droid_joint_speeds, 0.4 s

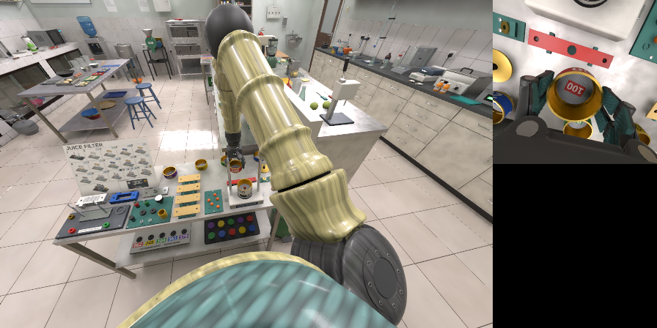R joints 124 12 -17 100 18 -25 -6, 701 -472 95, -1 0 -100, 50 87 -1, 79. Torso joints 710. Base. Head -41 44. Camera 113 -55 802, 54 -47 -70, -65 -76 0

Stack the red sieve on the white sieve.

[0.37, -0.05, -0.07, 0.46, -0.03, 0.10, -0.03, 0.38, 0.002, 0.000, 0.000, 0.000, 0.00, 0.00]
